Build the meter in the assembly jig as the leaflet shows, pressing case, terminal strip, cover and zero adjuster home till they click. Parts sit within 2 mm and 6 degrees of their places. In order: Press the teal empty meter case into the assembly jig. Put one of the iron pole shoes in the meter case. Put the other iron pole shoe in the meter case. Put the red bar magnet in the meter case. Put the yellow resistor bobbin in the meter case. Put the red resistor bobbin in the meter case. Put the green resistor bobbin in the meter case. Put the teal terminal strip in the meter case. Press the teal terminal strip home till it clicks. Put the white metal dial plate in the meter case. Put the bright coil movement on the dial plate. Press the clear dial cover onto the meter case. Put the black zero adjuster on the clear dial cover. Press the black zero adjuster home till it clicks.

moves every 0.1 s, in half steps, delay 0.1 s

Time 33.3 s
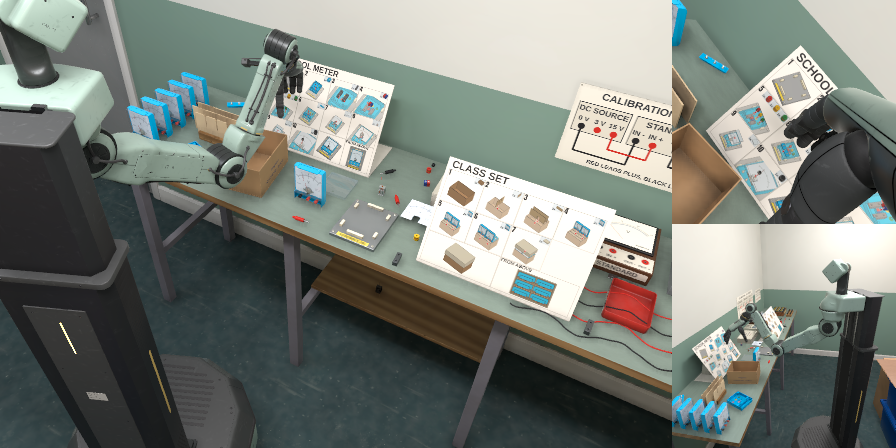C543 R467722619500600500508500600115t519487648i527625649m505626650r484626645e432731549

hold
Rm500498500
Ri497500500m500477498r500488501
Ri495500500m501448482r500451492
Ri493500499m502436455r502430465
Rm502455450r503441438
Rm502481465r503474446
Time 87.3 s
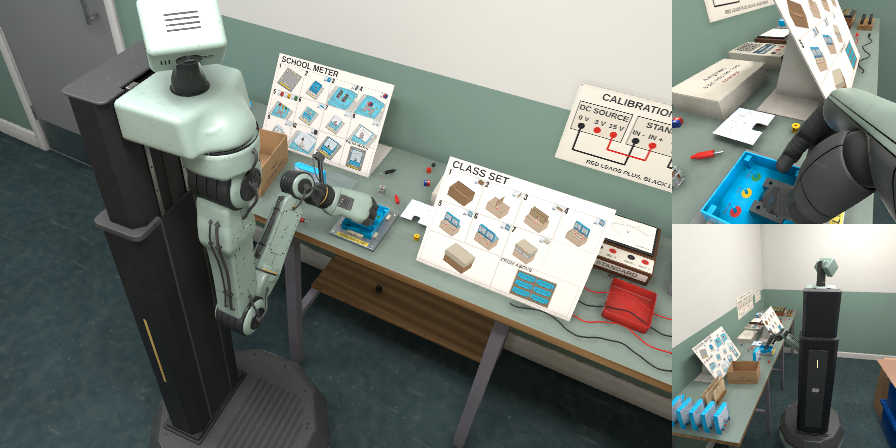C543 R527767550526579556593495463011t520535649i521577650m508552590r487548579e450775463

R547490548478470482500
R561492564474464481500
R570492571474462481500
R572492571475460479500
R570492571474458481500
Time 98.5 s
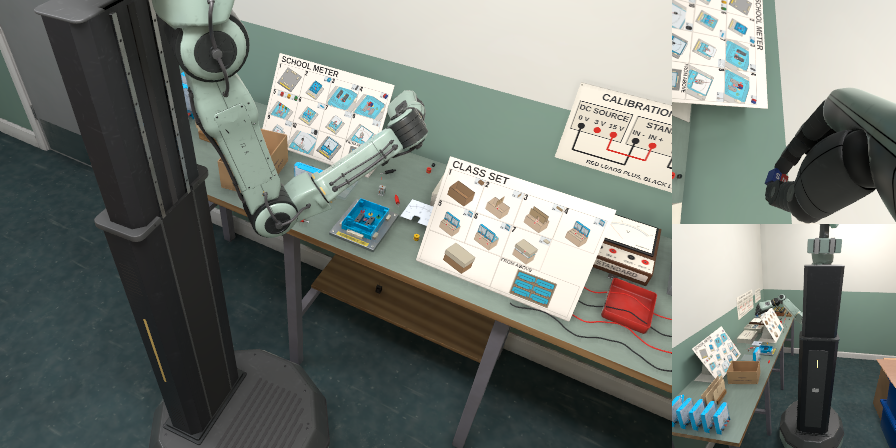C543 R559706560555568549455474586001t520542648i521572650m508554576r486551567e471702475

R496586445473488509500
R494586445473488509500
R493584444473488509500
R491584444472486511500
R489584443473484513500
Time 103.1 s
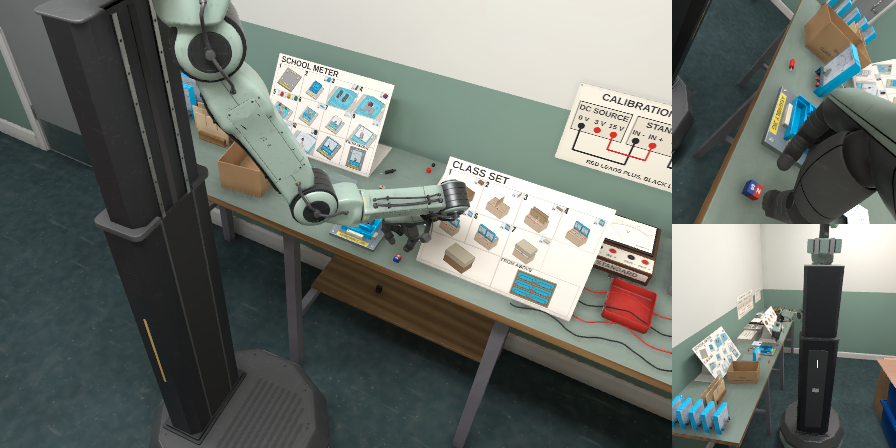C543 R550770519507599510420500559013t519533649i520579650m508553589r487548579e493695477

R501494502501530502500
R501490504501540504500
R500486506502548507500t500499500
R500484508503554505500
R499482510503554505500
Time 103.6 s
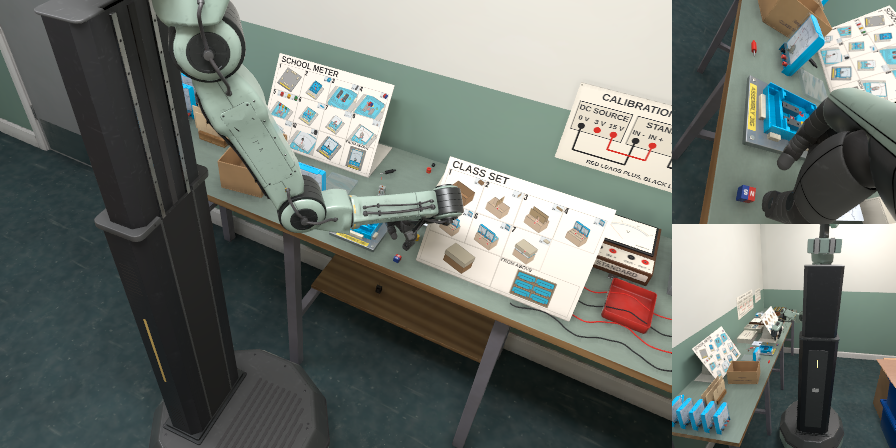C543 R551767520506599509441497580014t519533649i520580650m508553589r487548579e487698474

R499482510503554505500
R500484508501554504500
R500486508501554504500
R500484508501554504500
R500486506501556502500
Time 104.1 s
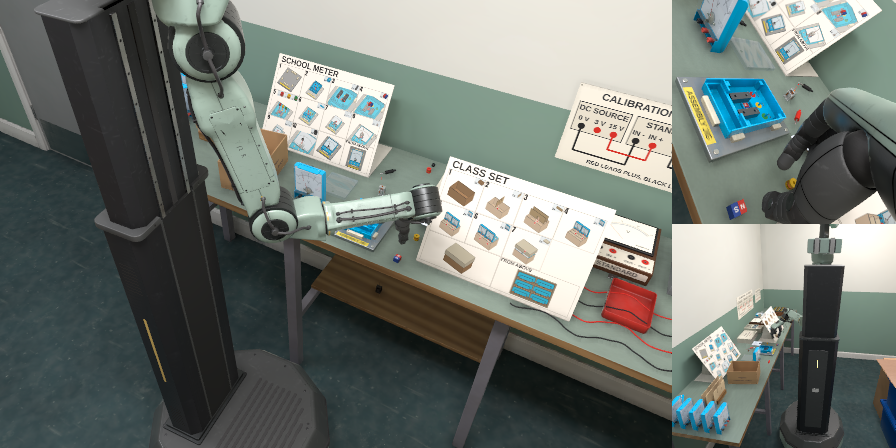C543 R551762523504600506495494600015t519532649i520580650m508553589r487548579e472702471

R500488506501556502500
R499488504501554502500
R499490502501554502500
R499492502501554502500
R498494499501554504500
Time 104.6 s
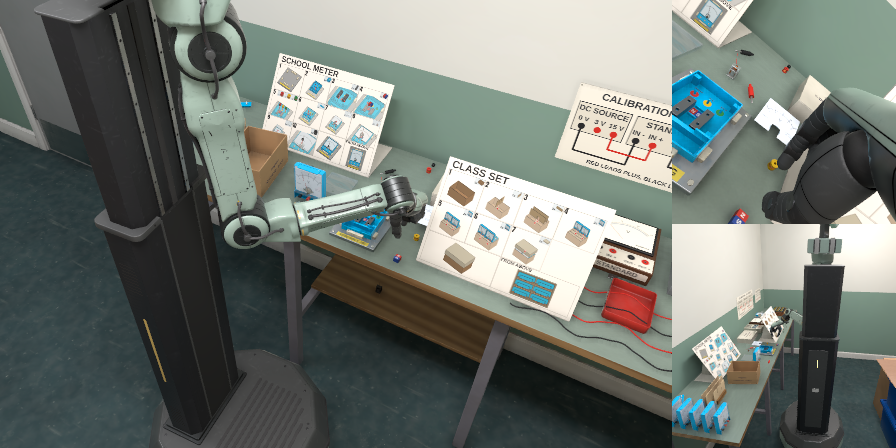C543 R551759524504600505548494588015t519532649i520580650m508553589r487548579e457704468

R499496498499554504500
R501498498499552502500
R501498498500550500500
R499500496499548502500
R500504494499548502500
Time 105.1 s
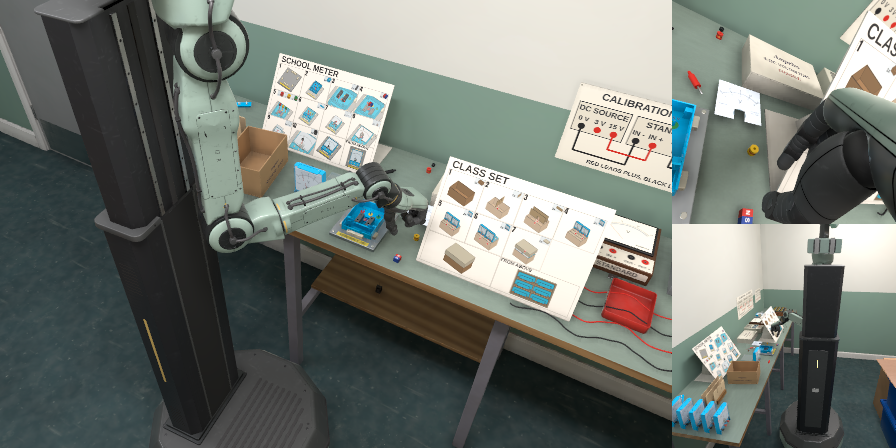C543 R551757523503600504585496553015t519532649i520580650m508553589r487548579e449704465

R500506494499550502500
R500508494499550502500
R500512492498552501500
R500518492497552503500
R500524494499554504500
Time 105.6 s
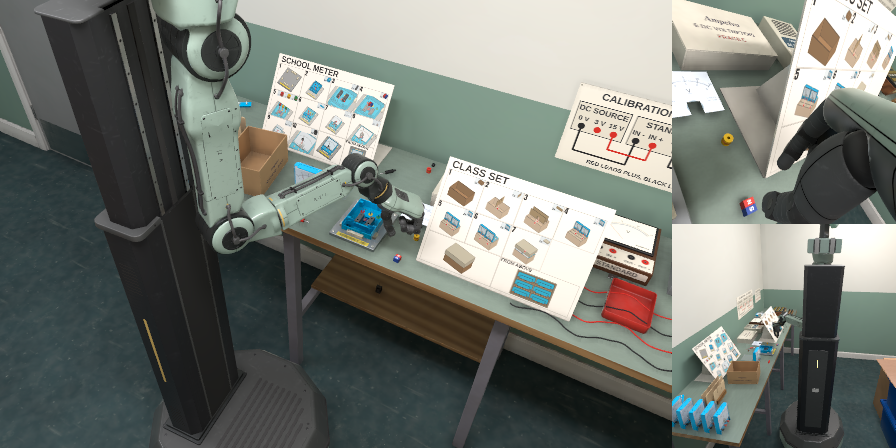C543 R550760521502600502600498507015t519532649i520580650m508553589r487548579e448704464

R500530494499556502500
R502538494498554501500
R500548494497554503500
R501560496498550501500
R501566498498540501500
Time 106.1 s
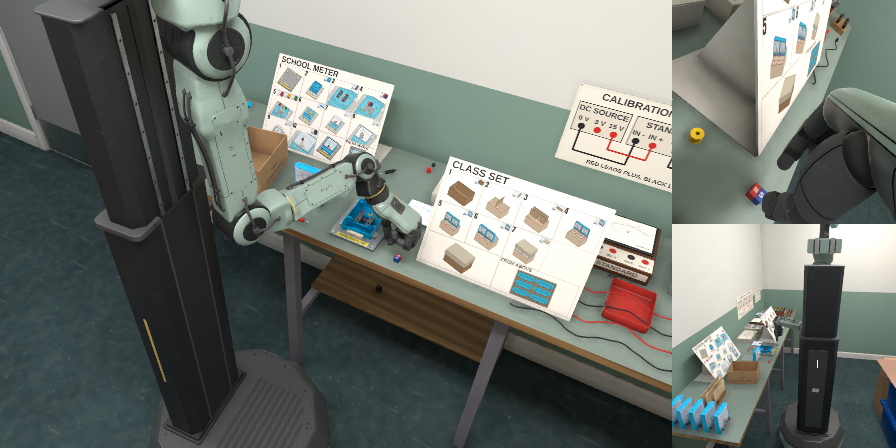C543 R551771519501600501590500456015t519532649i520580650m508553589r487548579e456704470

R501556498499524502500
R500536500500510500500
R499516498
hold
R500500500
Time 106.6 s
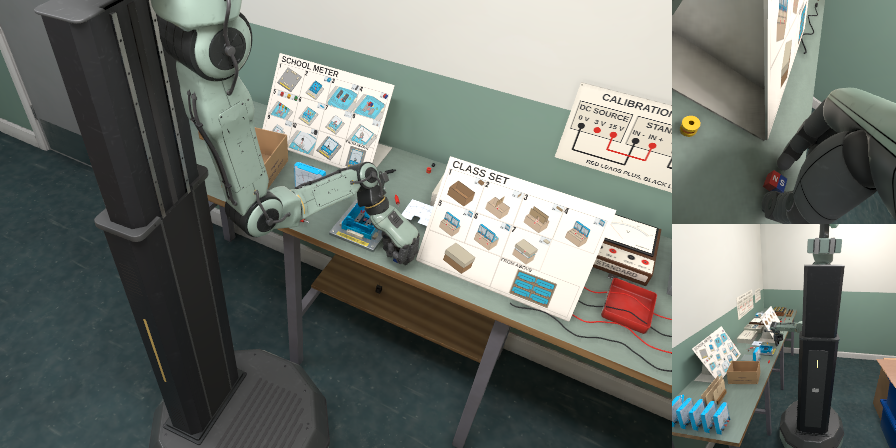C543 R551782519500600500582500442015t519532649i520580650m508553589r487548579e462703476

hold
Rt500503500i500497500
Rt500505500i500495500
Ri500494500
Rt500504500i501494500
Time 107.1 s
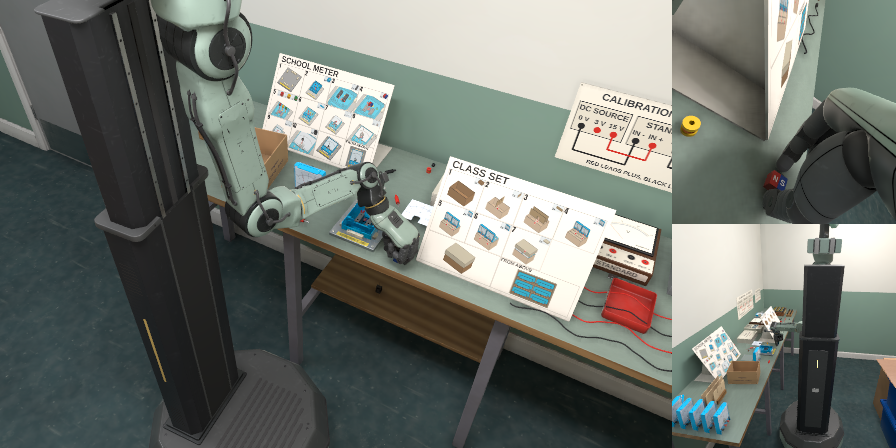C543 R551782519500600500582500442010t519535649i521576650m508553589r487548579e462703476

Rt500504500i501494500
Rt500504500i501494500
Rt500504500
Rt501503499i501495498
Rt501508497i501491496m500500497r500500497
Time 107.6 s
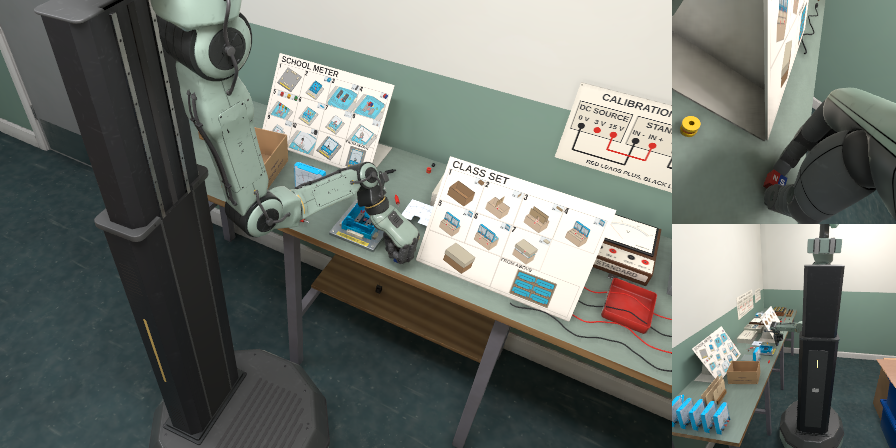C543 R551782519500600500582500442004t519539649i521571651m508553589r487548579e462703476

Rt502512496i502487495m500499496r500500496
Ri502489496
Rt501512497m500500496r500500497
Rm500500496r500500497
Rm500500496r500500497
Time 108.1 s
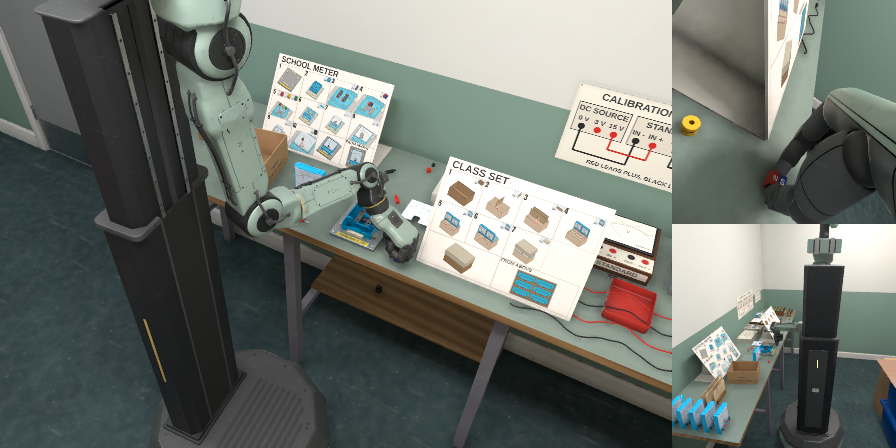C543 R551782519500600500582500442002t519539648i522569650m508552584r487548575e462703476

Rm500500496r500501497
R500492500500498500500m500500496r500501497
R499472502500492500500
R498460508500482500500m500501497r500501497
R495462517500466500500
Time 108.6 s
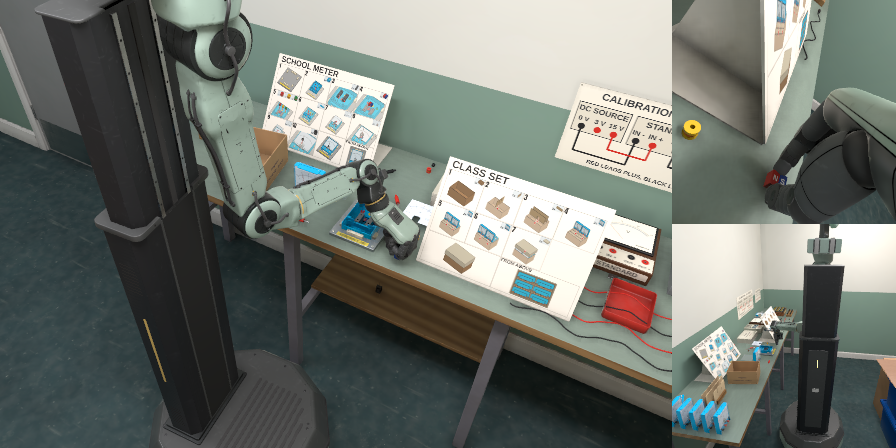C543 R551778519500600500584500446002t519540648i522569650m508552578r487549570e461704475

R493468527500452500500
R488476536500446500500t502512497m500501499r500502499
R486480542500446500500
R484484543502446501500
R482488545502446501500
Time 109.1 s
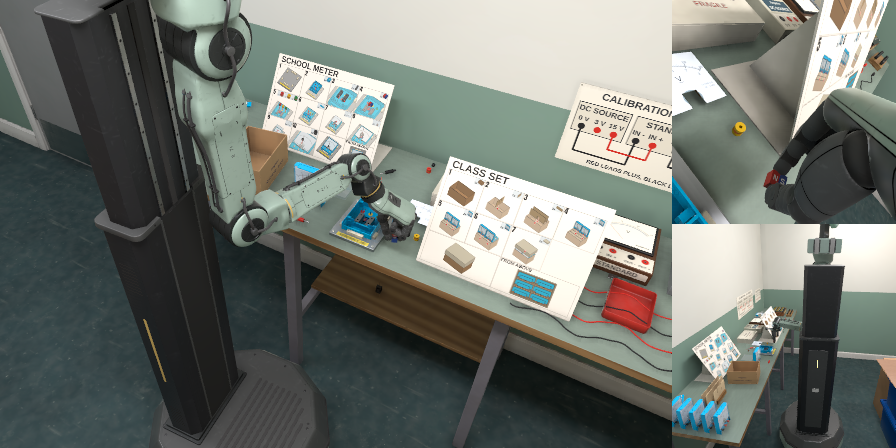C543 R548770529500600499600500490003t519540648i522570650m508554576r487552568e455704469

R475490547502446501500
R472492548502446501500
R470494550502446501500
R467496551502446501500
R466498549502446501500
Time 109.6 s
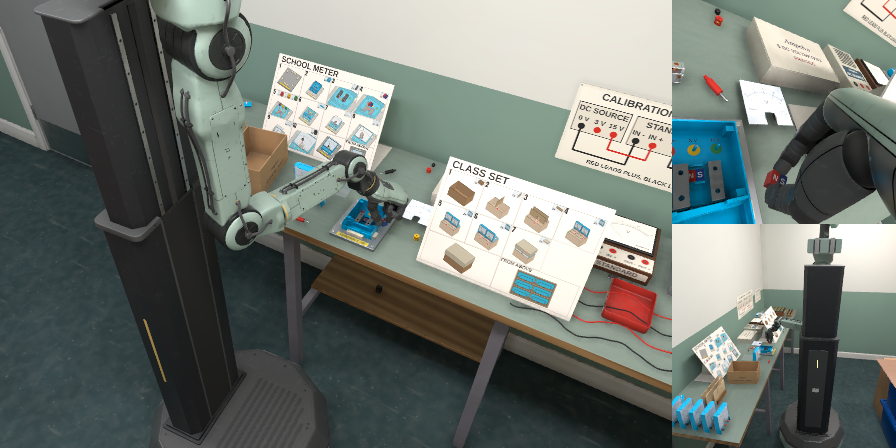C543 R540768542500600499591500542003t519540648i522570650m508554576r487552568e452704467

R465500546501446502500
R467502545501446502500
R473506538502448501500
R479510530501452502500
R486516519501462502500
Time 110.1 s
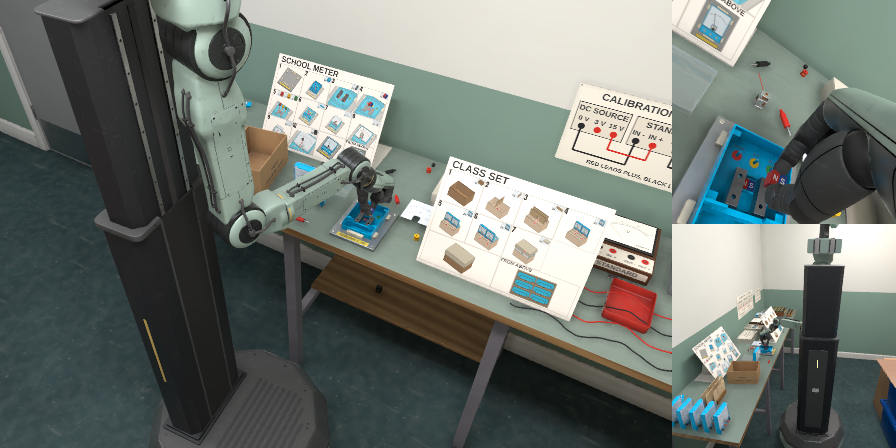C543 R532769554501600499559500581003t519540648i522570650m508554576r487552568e454704468

R494528509501480502500
R498530501501494502500
R499516498
hold
hold
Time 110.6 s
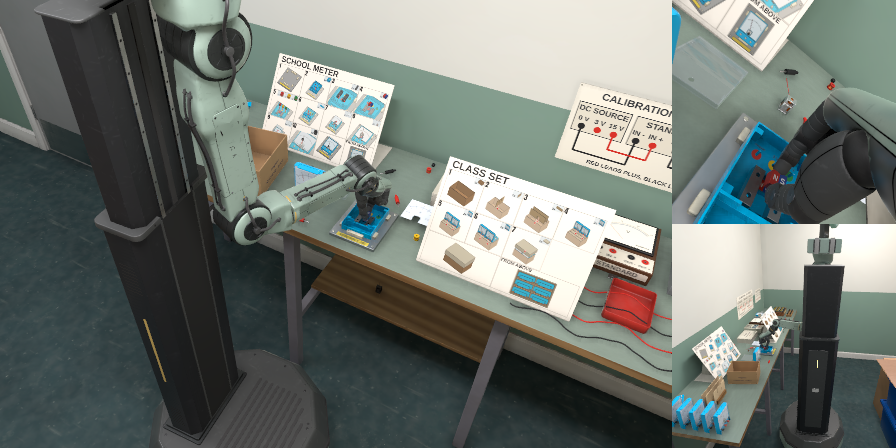C543 R530774555500600500547500588003t519540648i522570650m508554576r487552568e456704471

R500500500
R500502500502502501500
R499504502502508501500
R499504502501512502500
R499504502
R501504502500502500500t503512496
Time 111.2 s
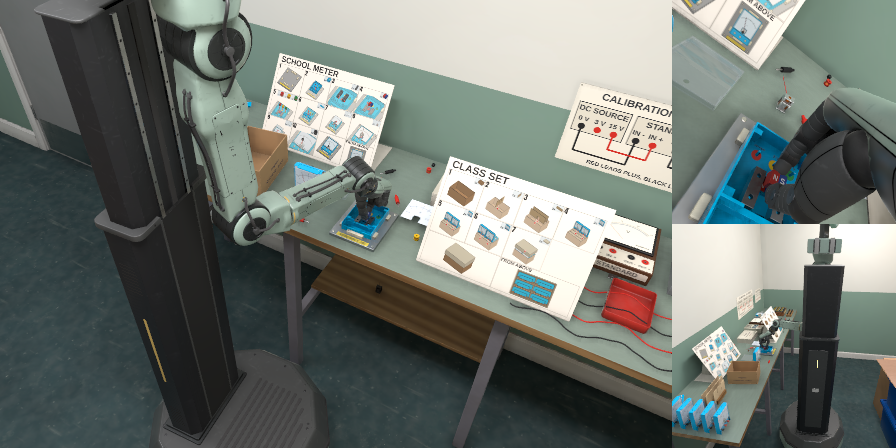C543 R530775556499600501552500586003t519540648i522570650m508554576r487552568e456704470

hold
R498502499
hold
hold
R501500498
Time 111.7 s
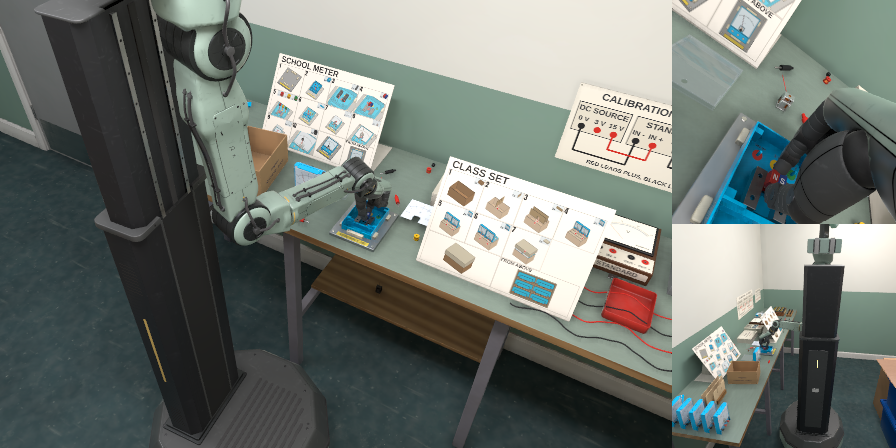C543 R530775556499600501552500585003t520540648i522570650m508554576r487552568e456704470

hold
R502502501
hold
R500504500
R498506499
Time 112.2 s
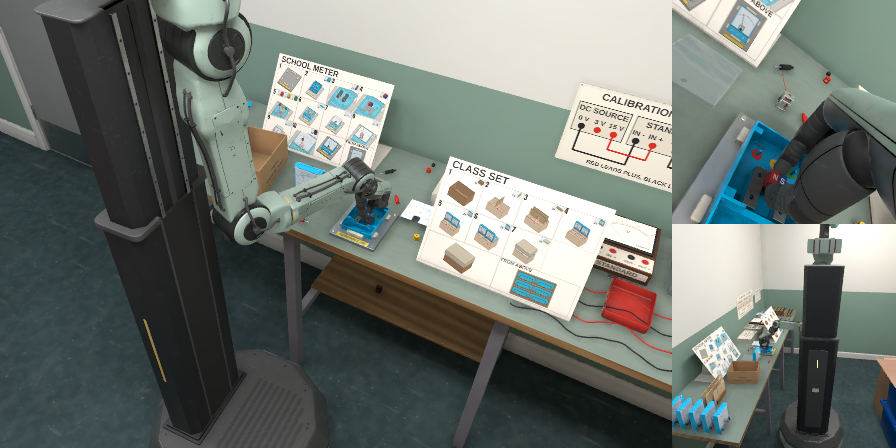C543 R530776556499600501552500585003t520540648i522570650m508554576r487552568e456704470

R498506499
R500504500
R501504502
hold
R499502498
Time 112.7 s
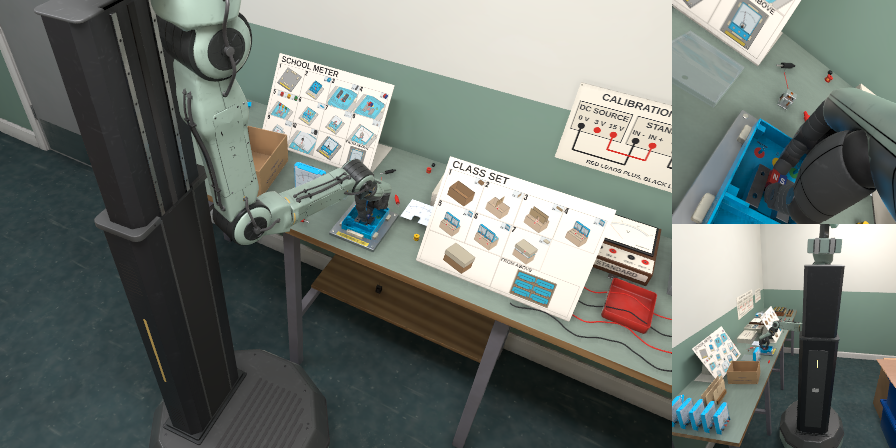C543 R530777556499600501552500585003t520540648i522570650m508554576r487552568e456704471

hold
R499504498
hold
R500506500
hold
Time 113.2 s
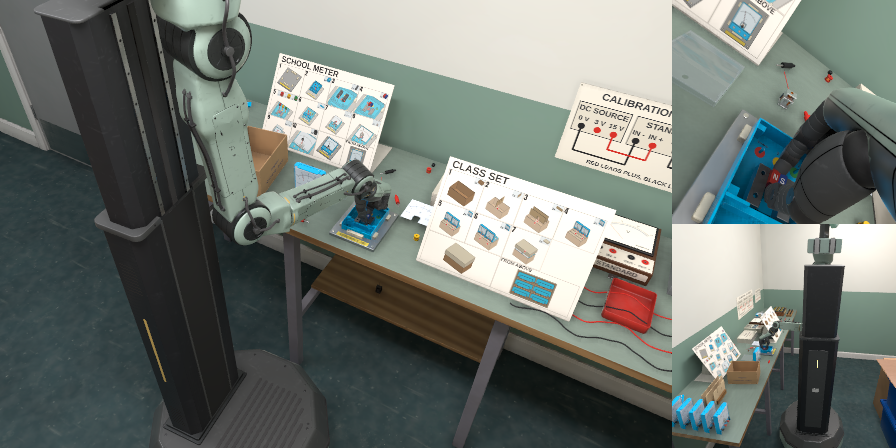C543 R530777556499600501552500585003t520540648i522570650m508554576r487552568e456704471

hold
hold
R500504500
R500502500
R499502498
hold
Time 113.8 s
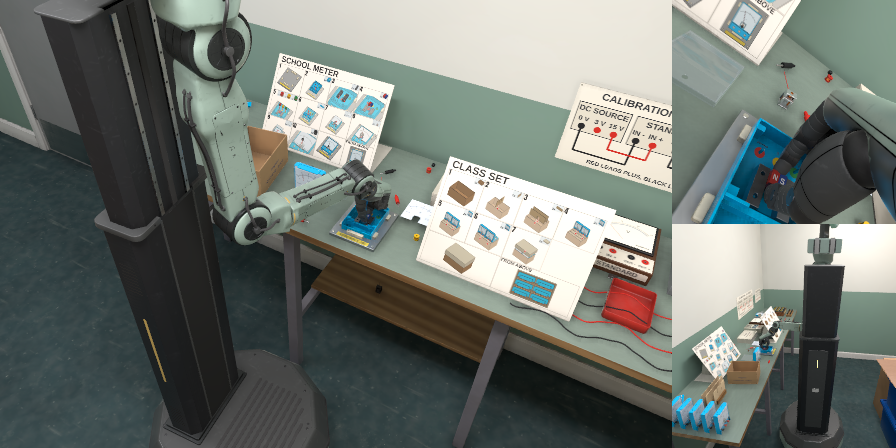C543 R530777556499600501552500585003t520540648i522569650m508554576r487552568e456704471

hold
R500502500
R501502502
hold
hold
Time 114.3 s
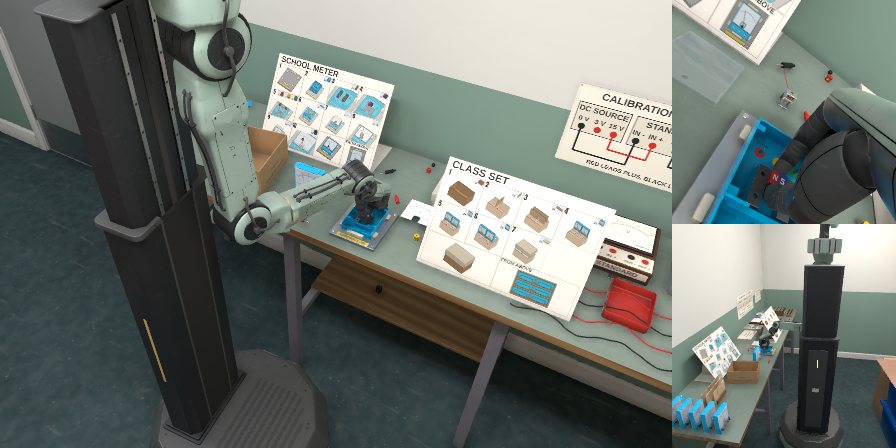C543 R530777556499600501552500585003t520540648i522569650m508554576r487552568e456704471

R500504500
R500506500
hold
R500506500
hold
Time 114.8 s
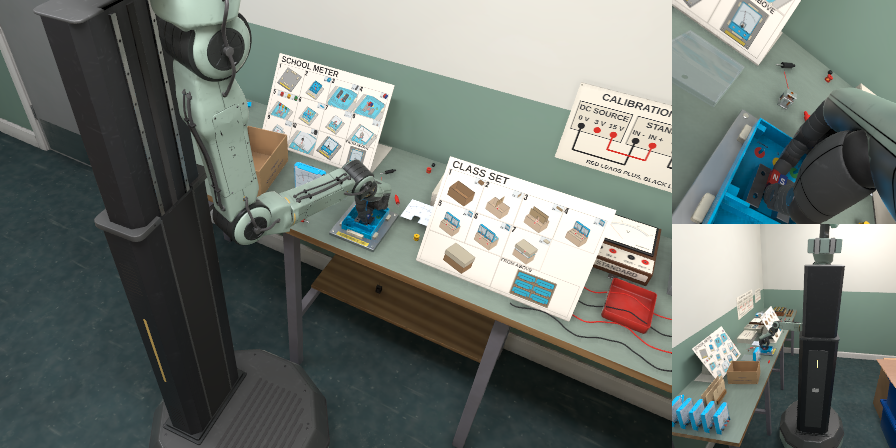C543 R530777556499600501552500585003t520540648i522569649m508554576r487552568e456704471

hold
R500498500
R500490500
R500484500
R500480500
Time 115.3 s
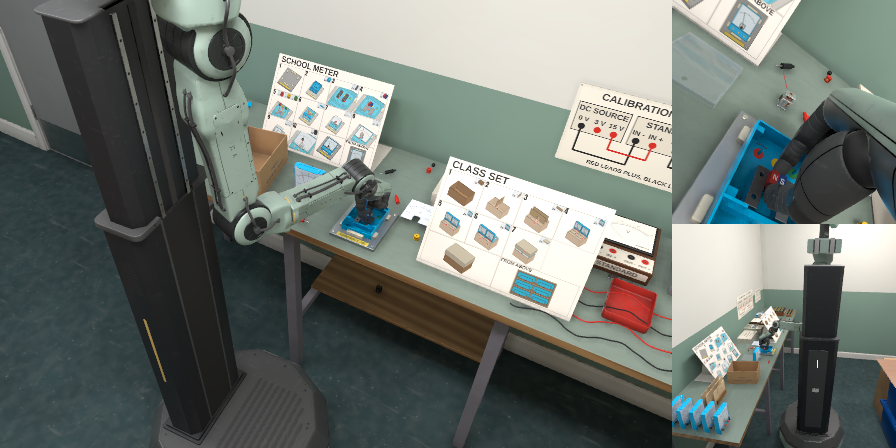C543 R530776556499600501552500585003t520540648i522569650m508554576r487552568e456704471

hold
R500496500
hold
hold
R500500500
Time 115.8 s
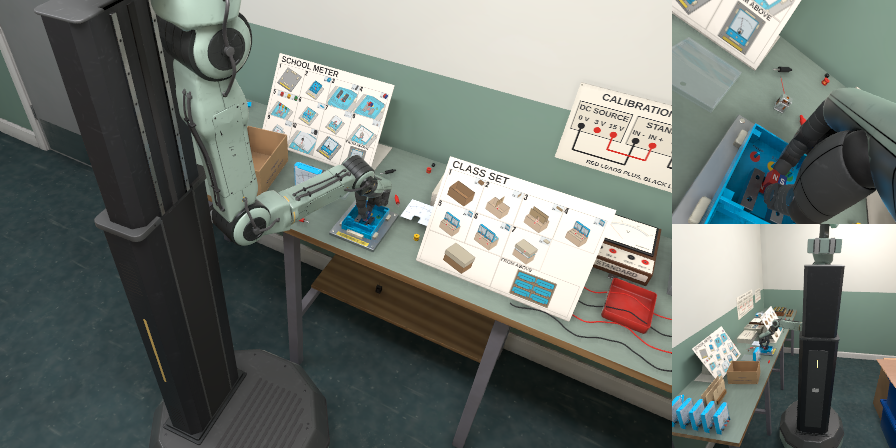C543 R530774556499600501552500585003t520540648i522569650m508554576r487552568e456704470

R500502500500496500500
R500504500500494500500
R501504498
R501504498
R500504500
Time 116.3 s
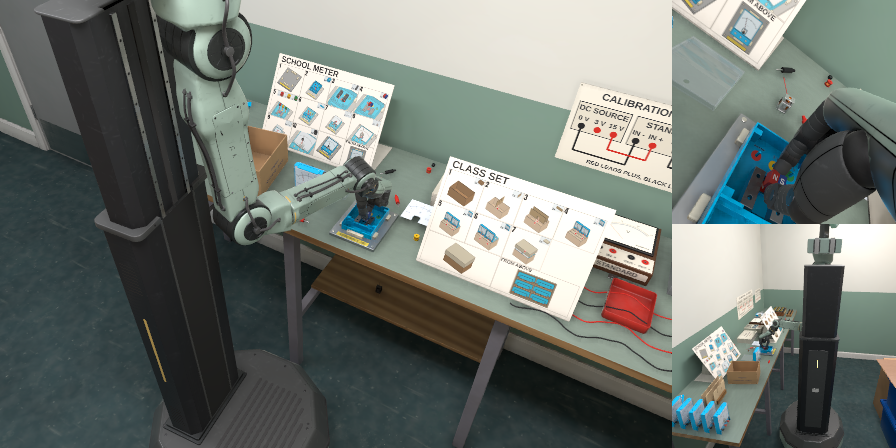C543 R530775556499600501550500587003t520540648i522569650m508554576r487552568e456704471

R498502501
hold
hold
R501502498
hold
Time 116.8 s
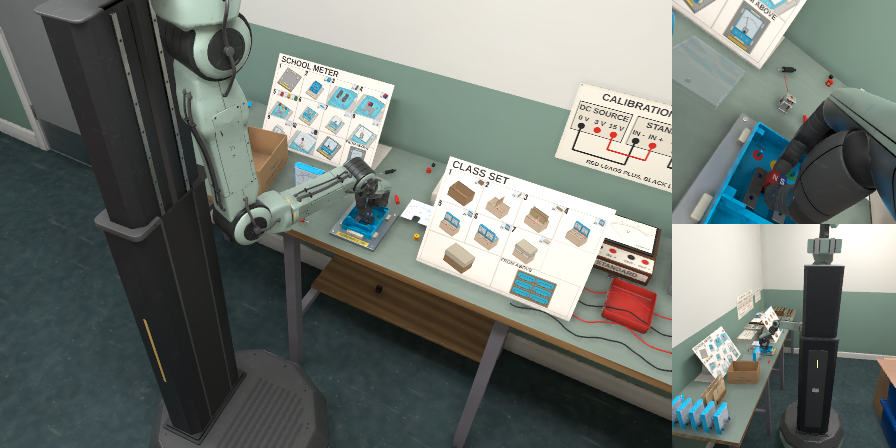C543 R530775556499600501550500587003t520540648i522569650m508554576r487552568e456704471

R502500499
R502500501
R500504500
R498506499
R499506502
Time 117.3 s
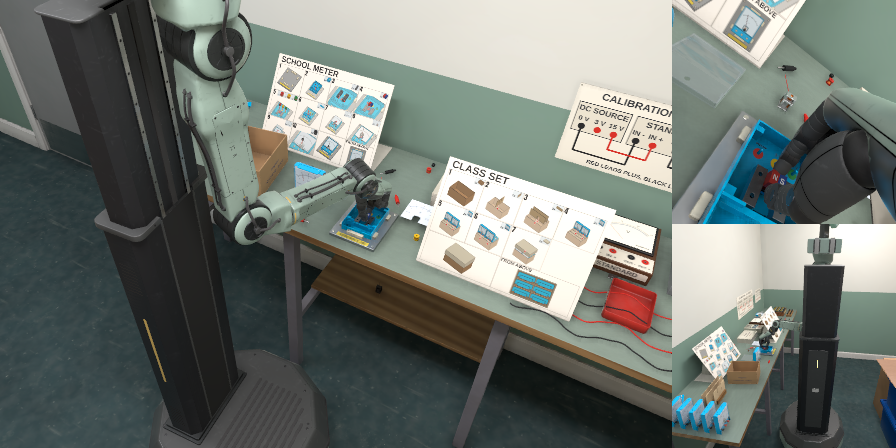C543 R530776556499600501550500587003t520540648i522569650m508554576r487552568e456704471

R499504502
R502504501
R500504500
R499502498
R497502495
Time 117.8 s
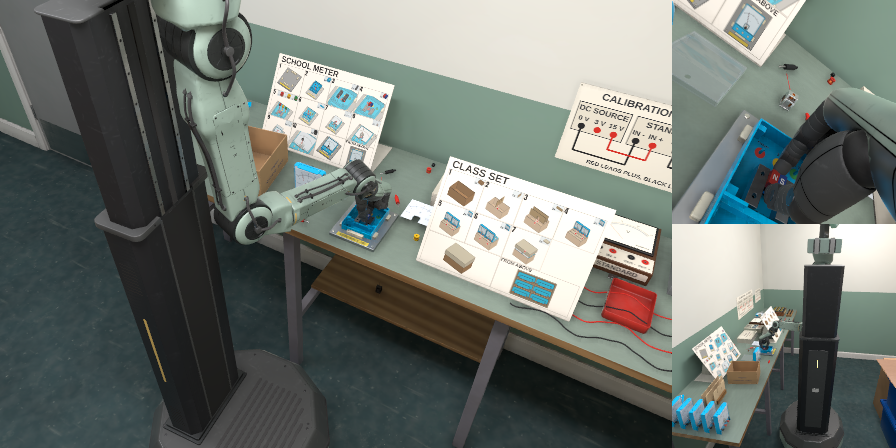C543 R530777556499600501550500587003t520540648i522569650m508554576r487552568e457704471

R499502498
R500504500
hold
R502502501
hold
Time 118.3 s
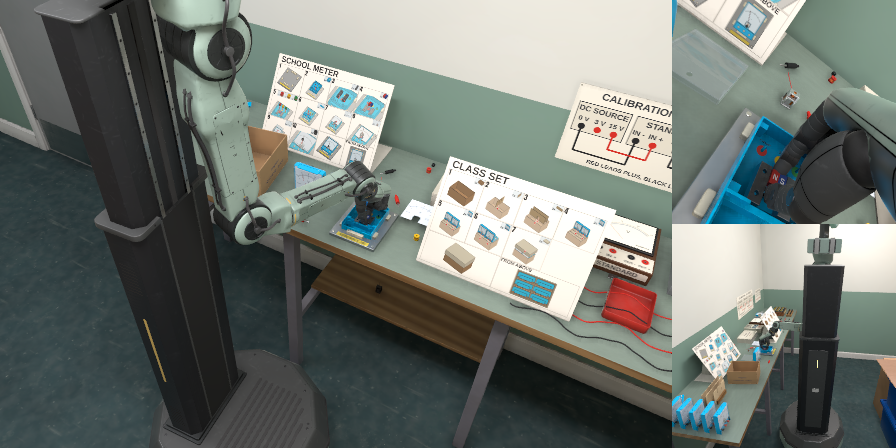C543 R530778556499600501550500587003t520540648i522570650m508554576r487552568e457704471

R500500500
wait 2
R500502500t501509498i501492498
Rt500503499i500497499
R500500500t500499500i500500499
R500500500i500501500
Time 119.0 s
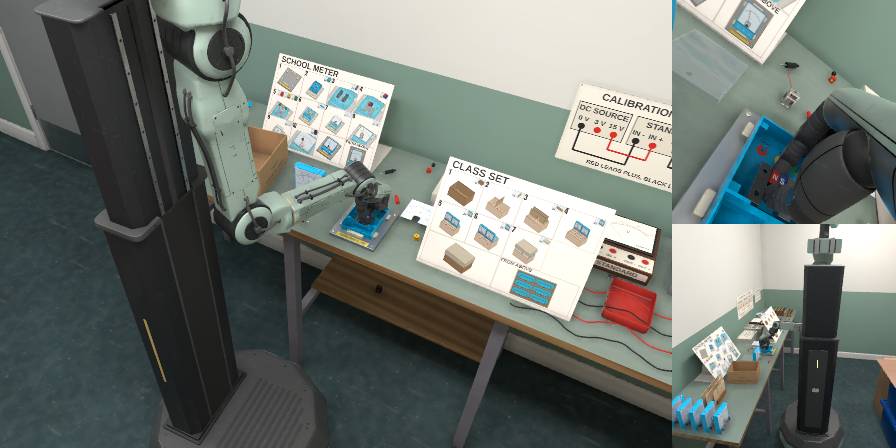C543 R530778556499600501550500587003t520539648i522570650m508554576r487552568e457704471

R500498500t500499500
Ri500501500
R500496500t500498500i500501500
R500492500
R502474499i500501500
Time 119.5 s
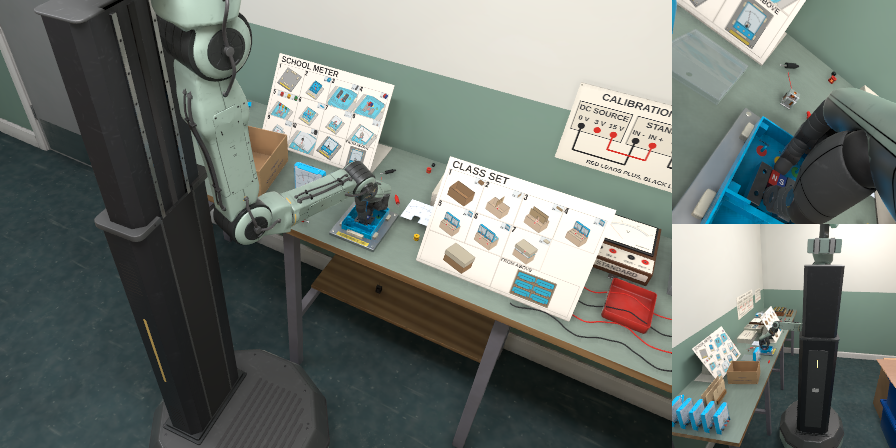C543 R530778556499600501550500587007t520537648i522572650m508554576r487552568e457704471

R503456497i499502500m500499502r500499502
R507450496t500501500i499503500m500501505r500498506
R510456494m500499508r500499506
R509474496t499500500m500499504r500499507
R504492499i500501500m500497506r500499506
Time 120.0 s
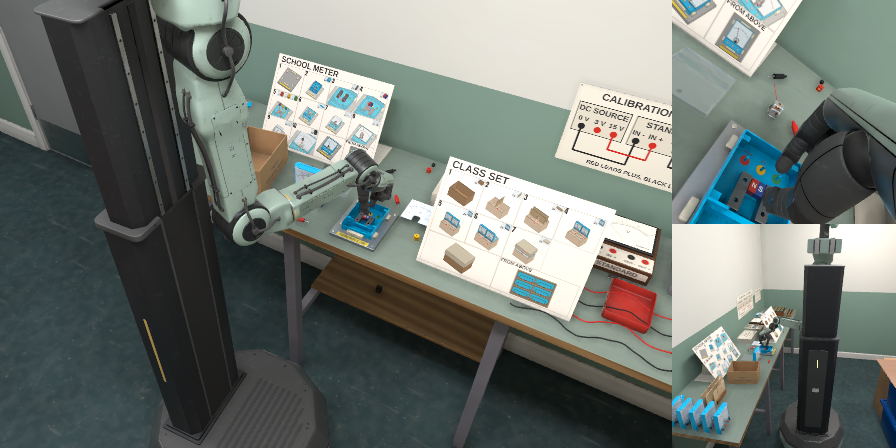C543 R532767555499600501550500586009t520537648i521575650m509554581r487550573e456704470

Rm499498505r500498505
hold
R501500498498500499500t500499500i499501500m500501502
R512496495496500491500m500501502
R527492491495502482500
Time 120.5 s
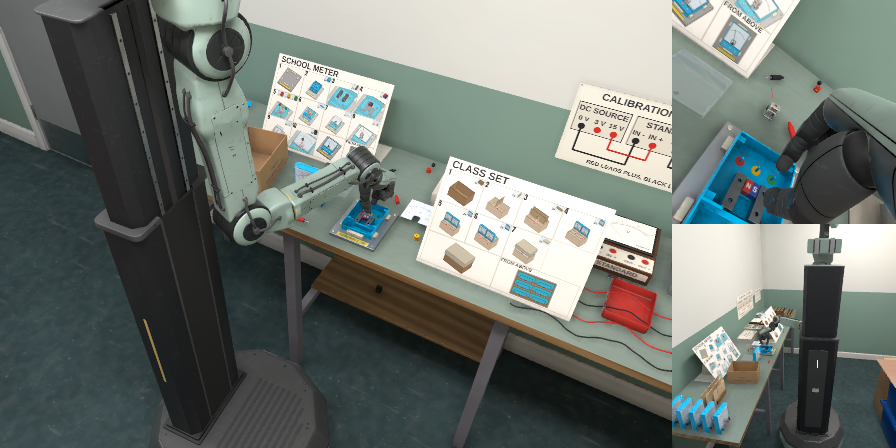C543 R532766554499600500550500586008t519536648i521577650m508551588r487548579e456704470

R550500483491506473500m500501501
R573508474486506467500
R583512469484506467500
R583514469484508469500
R567516475483506471500
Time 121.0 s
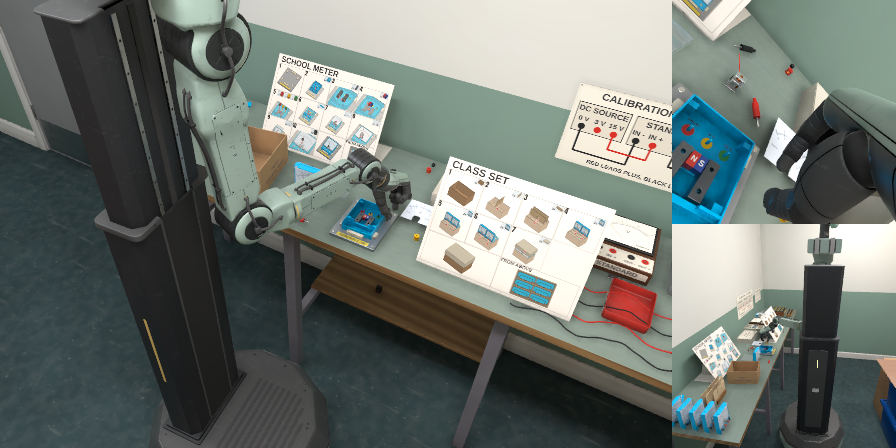C543 R549767548524597490553496584010t519536648i521577650m508552589r487548579e458704471

R548514482485504477500
R524508490491502487500
R507500496498502493500
hold
R500500500
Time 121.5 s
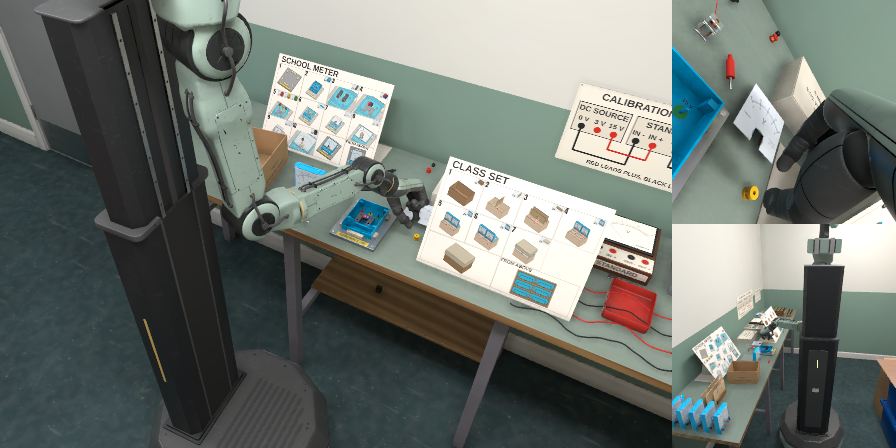C543 R561769544538590479556495583010t519536648i521577650m508552589r487548579e460704474

R502502501
R507516496
R515530490
R518540486500502500500
R516544488
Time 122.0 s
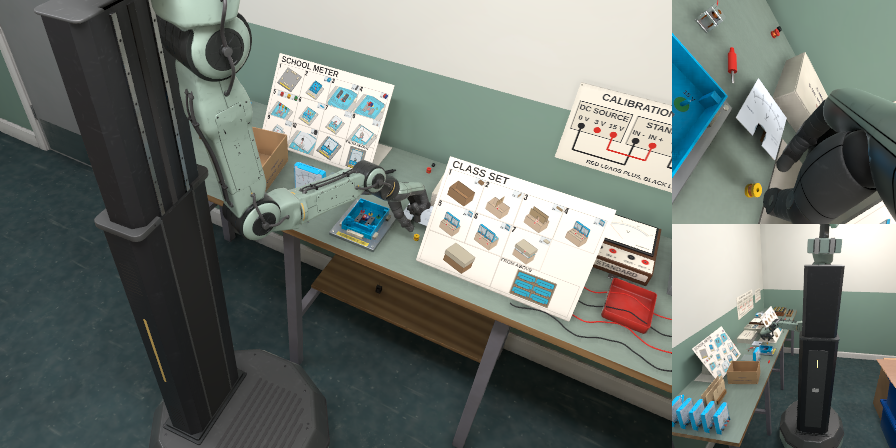C543 R563773543539590479556495583010t519536648i521577650m508552589r487548579e461704474

R508540492
R503528497500500500500
R498514499
hold
hold
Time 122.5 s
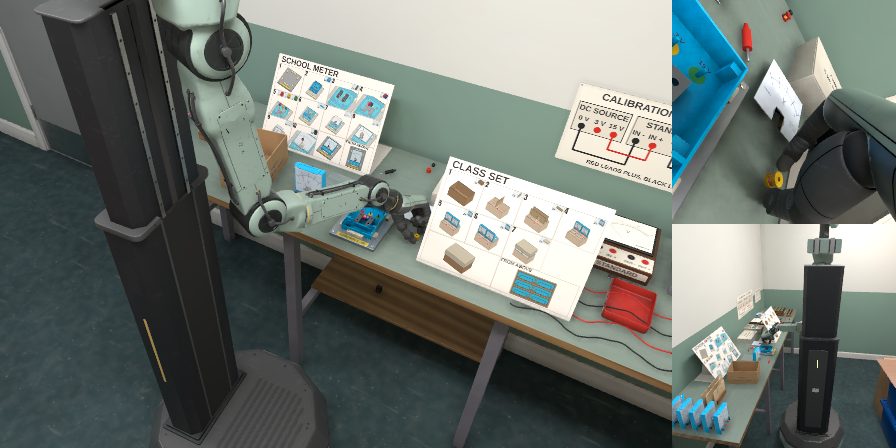C543 R565782541538590479557495582010t519536648i521577650m508552589r487548579e464703476

hold
Ri500499500
Rt500504500i500495500
hold
Ri501495500
Rt500503500i501495500
Rt500503500i501495500
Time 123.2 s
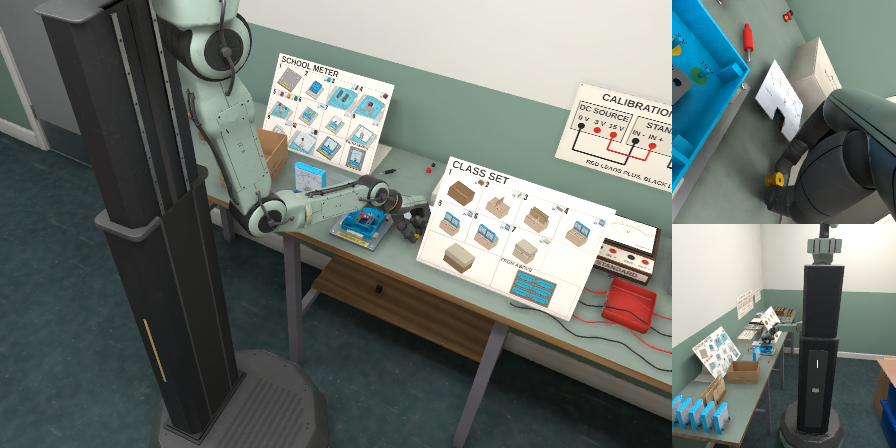C543 R565782541538590479557495582004t519539648i521572650m508553589r487548579e464703476

Rt500499500i500499499
Rt501505498i501494497m500500499r500500499
Rt502512496i502488495m500500496r500500496
Rt502516495i502485495
Rm500500496r500500496
